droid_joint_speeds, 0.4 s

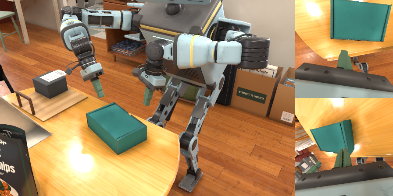R joints 135 41 -103 104 -72 53 69, 537 -85 117, 9 52 -85, -18 -83 -53, 2. L joints 141 37 -101 117 -88 76 58, 486 114 131, 20 -9 -98, -39 -92 0, 0. Torso joints 301. Base. Camera 1184 651 690, -68 -52 -52, -61 80 0

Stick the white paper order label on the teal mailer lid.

[0.12, 0.87, -0.07, 0.65, -0.12, -0.15, 0.03, 0.92, 0.01, 0.00, 0.00, 0.00, 0.01, 0.00, 0.00, 1.00, -0.003, 0.000, 0.000, 0.000]
